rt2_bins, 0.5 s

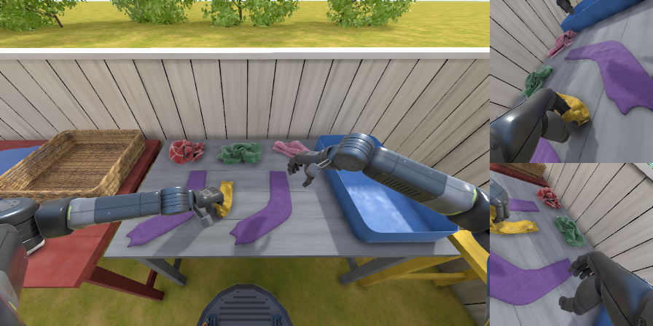R 469 -193 932, 0 0 -100, 87 50 0, 50, tips 15 14 125, 21 80 125, 4 79 125, -13 80 122, -27 82 109. L 411 107 810, 4 -3 -100, -78 62 -5, 1, tips 14 -40 122, 16 -58 125, 3 -55 124, -13 -51 121, -28 -52 109. Base. Head 0 43. Camera 94 -1 1386, 70 0 -71, 0 -100 0

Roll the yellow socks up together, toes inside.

0 128 128 128 128 128 128 121 128 128 128 128 128 128 128 128 128 128 128 128 128 128 128 133 123 133 166 175 138 255 128 128 128 128 128 128 128 128 128 128 128 128 128 128 128 128 128 128 128 128
